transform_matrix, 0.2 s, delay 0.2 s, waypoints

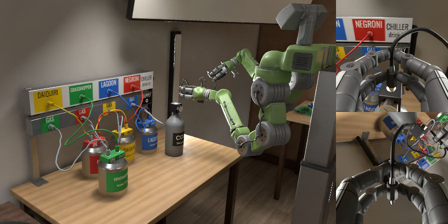R 625 -320 428, 45 72 -52, -48 69 54, 3, tips 18 -8 147, 18 11 147, -18 14 145, -18 -14 146. L 630 8 391, 100 1 -3, 1 -100 -1, 3, tips 19 8 148, 18 -11 148, -18 -14 146, -18 14 146. Base. Camera -325 1414 767, 57 -77 -28, -79 -61 4
right matrix: -0.752 -0.479 0.452 0.625 -0.007 0.693 0.721 -0.320 -0.659 0.539 -0.525 0.428; gripper: 0.003; thumb: 0.018 -0.008 0.147; index: 0.018 0.011 0.147; middle: -0.018 0.014 0.145; ring: -0.018 -0.014 0.146
left matrix: 0.028 0.006 1.000 0.630 -0.010 -1.000 0.006 0.008 1.000 -0.010 -0.027 0.391; gripper: 0.003; thumb: 0.019 0.008 0.148; index: 0.018 -0.011 0.148; middle: -0.018 -0.014 0.146; ring: -0.018 0.014 0.146
base: 0.000 0.000 0.000

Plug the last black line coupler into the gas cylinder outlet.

right matrix: -0.752 -0.464 0.467 0.627 0.010 0.701 0.713 -0.321 -0.659 0.541 -0.523 0.430; gripper: 0.000; thumb: 0.018 0.010 0.138; index: 0.018 -0.015 0.133; middle: -0.018 -0.007 0.136; ring: -0.018 0.008 0.135
left matrix: 0.021 0.003 1.000 0.667 -0.008 -1.000 0.003 0.009 1.000 -0.008 -0.021 0.383; gripper: 0.000; thumb: 0.019 -0.012 0.138; index: 0.018 0.016 0.134; middle: -0.018 0.009 0.135; ring: -0.018 -0.008 0.135
